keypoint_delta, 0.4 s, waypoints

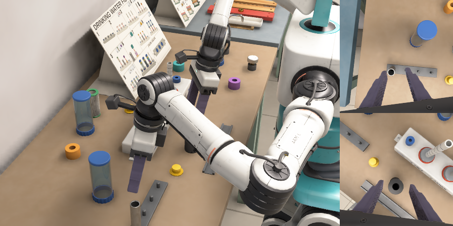R 67 827 1199, -21 98 -4, -21 0 98, 67. L -80 786 881, -20 98 3, 8 -1 100, 48. Base. Camera 1807, 0 56 83, 100 0 0

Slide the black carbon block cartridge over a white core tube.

R500500501 L497533484498500495502498495 B500500500
